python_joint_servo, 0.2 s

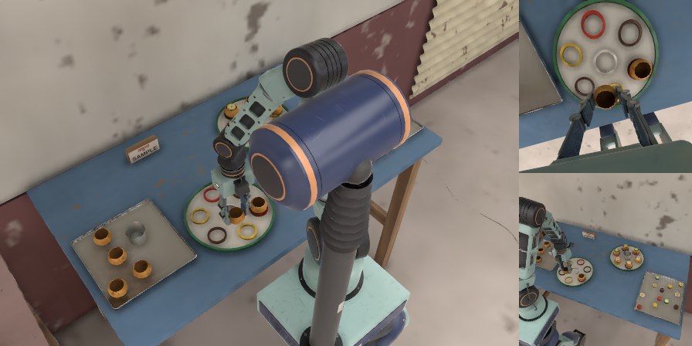R joints 23 21 30 134 -20 29 26, 371 24 93, 1 1 -100, -7 -100 -1, 48. Torso joints 380. Base. Camera -346 497 1217, 52 -41 -75, -63 -78 -1
arm.servo_j([0.403, 0.361, 0.516, 2.333, -0.351, 0.510, 0.460])
arm.gripper.move(0.048)
torso.move(0.380)
base.move(0.000, 0.000, 0.000)

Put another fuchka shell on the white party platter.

arm.servo_j([0.408, 0.378, 0.465, 2.399, -0.399, 0.432, 0.461])
arm.gripper.move(0.047)
